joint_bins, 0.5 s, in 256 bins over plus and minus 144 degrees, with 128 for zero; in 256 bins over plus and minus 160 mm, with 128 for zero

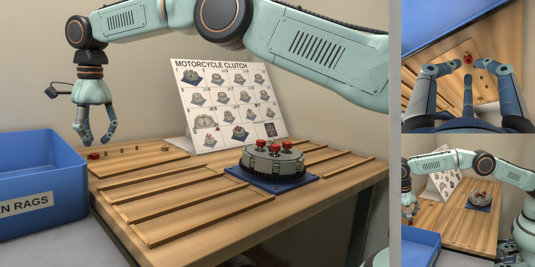R joints -35 52 39 -6 80 81, 540 381 61, -1 0 -100, 70 -71 0, 30, tips 0 -23 146, 20 11 146, -20 12 146. Torso joints 166. Base. Camera -197 486 258, 85 -47 -24, -48 -88 4

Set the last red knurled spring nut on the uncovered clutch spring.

128 129 131 128 124 128 53 128 128 128 128 128 128 128 128 128 128 128 128 128
